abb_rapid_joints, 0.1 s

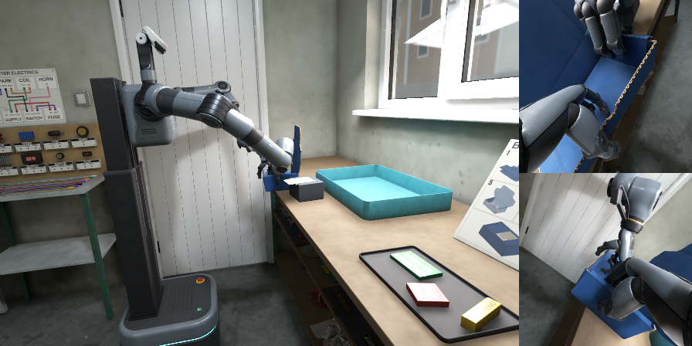R joints 66 57 -99 76 -19 40 73, 561 -106 851, 5 21 -98, 4 98 21, 12, tips 17 34 123, 25 63 124, 6 61 123, -14 43 57. L joints 96 37 -125 101 60 -33 73, 546 46 823, -19 22 -96, -84 47 28, 33, tips 17 -8 123, 26 -70 121, 6 -44 75, -13 -40 67. Torso joints 679. Base. Camera 275 -1329 1192, 16 96 -23, 98 -18 -6
T_ROB_R: MoveAbsJ [65.5,57.0,-98.8,76.2,-18.6,40.5,72.9], vmax, fine, tool0;
T_ROB_R: g_MoveTo 11.8;
T_ROB_R: Set_thumb [17.4,33.6,123.2];
T_ROB_R: Set_index [25.0,62.8,123.8];
T_ROB_R: Set_middle [5.6,60.9,122.9];
T_ROB_R: Set_ring [-13.6,43.1,56.6];
T_ROB_L: MoveAbsJ [95.8,37.1,-125.3,101.0,59.6,-33.3,72.6], vmax, fine, tool0;
T_ROB_L: g_MoveTo 32.7;
T_ROB_L: Set_thumb [16.8,-7.7,122.5];
T_ROB_L: Set_index [25.7,-70.1,121.4];
T_ROB_L: Set_middle [5.6,-43.7,74.9];
T_ROB_L: Set_ring [-13.1,-40.5,66.9];
Set_torso [678.9];
Set_base [0.0,0.0,0.0];

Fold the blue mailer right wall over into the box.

T_ROB_R: MoveAbsJ [65.5,56.4,-98.8,75.3,-18.4,41.0,72.9], vmax, fine, tool0;
T_ROB_R: g_MoveTo 0.0;
T_ROB_R: Set_thumb [18.4,41.6,121.2];
T_ROB_R: Set_index [25.0,60.0,123.3];
T_ROB_R: Set_middle [5.6,60.0,122.5];
T_ROB_R: Set_ring [-13.7,43.4,56.9];
T_ROB_L: MoveAbsJ [95.2,36.1,-125.5,99.5,60.2,-33.0,72.0], vmax, fine, tool0;
T_ROB_L: g_MoveTo 48.0;
T_ROB_L: Set_thumb [16.9,-10.9,123.2];
T_ROB_L: Set_index [29.7,-109.1,119.4];
T_ROB_L: Set_middle [5.6,-43.7,75.0];
T_ROB_L: Set_ring [-13.2,-40.5,67.0];
Set_base [-0.1,0.0,0.0];
